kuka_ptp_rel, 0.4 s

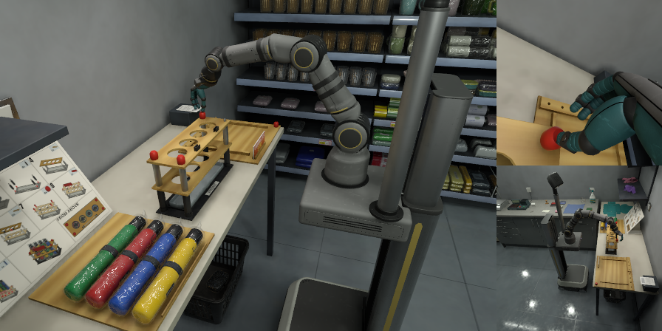R joints 2 27 -9 78 -11 42 29, 609 -102 1085, 0 3 -100, 86 -51 -2, 28, tips 13 19 105, 18 59 106, 3 59 105. Torso joints 579. Base. Camera 75 965 1524, 27 -82 -51, -95 -30 -2

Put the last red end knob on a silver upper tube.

PTP_REL {A1 10.09, A2 -3.59, A3 1.44, A4 7.02, A5 5.92, A6 -5.34, A7 -12.11}
GRIP(40.5)
SET_thumb({thumb_x 0.2, thumb_y -4.1, thumb_z -0.5})
SET_index({index_x 0.0, index_y 4.0, index_z 0.0})
SET_middle({middle_x 0.0, middle_y 4.0, middle_z 0.0})
